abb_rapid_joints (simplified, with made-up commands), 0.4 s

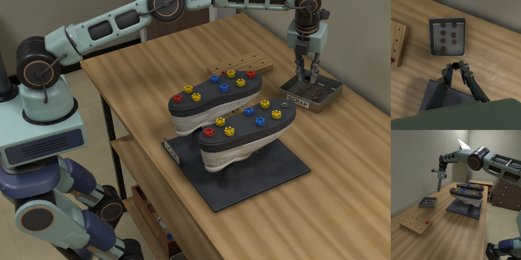R joints 7 68 -30 32 41 79 -67, 748 -134 151, 18 17 -97, 67 -74 -1, 22. Torso joints 342. Base. Camera -14 -1314 1044, 26 74 -62, 93 -37 -6
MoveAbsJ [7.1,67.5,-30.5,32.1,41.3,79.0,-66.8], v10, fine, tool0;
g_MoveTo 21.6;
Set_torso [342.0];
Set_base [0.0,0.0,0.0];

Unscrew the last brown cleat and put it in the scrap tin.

MoveAbsJ [1.6,71.6,-33.3,36.0,47.5,66.6,-54.6], v300, fine, tool0;
g_MoveTo 0.1;
Set_base [-0.1,-0.2,0.0];
